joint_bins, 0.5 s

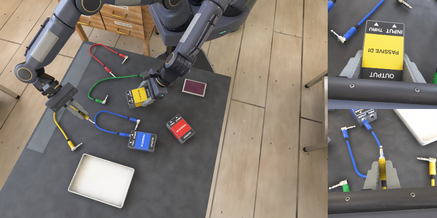R joints 70 49 -3 49 46 82 60, 395 -671 73, 66 42 -62, 55 -84 1, 11. L joints -58 84 -11 50 39 37 115, 388 -428 49, -4 -63 -77, -100 7 0, 65. Torso joints 499. Camera 726 -466 766, -33 13 -93, 35 94 1

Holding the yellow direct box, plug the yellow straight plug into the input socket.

124 117 127 154 95 161 78 0 145 142 139 92 118 174 92 127 128
